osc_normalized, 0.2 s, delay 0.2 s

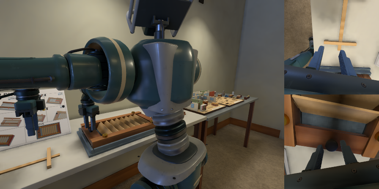R 380 136 83, 0 -1 -100, -97 -24 0, 42. L 330 370 162, 0 0 -100, 95 -32 0, 37. Base. Camera -291 403 388, 70 -69 -19, -70 -71 0

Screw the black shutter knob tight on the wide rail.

[-0.009, -0.059, 0.146, -0.003, -0.003, 0.021, 0.24, 0.000, 0.000, 0.000, 0.000, 0.000, 0.000, 0.33, 0.000, 0.000, 0.000]
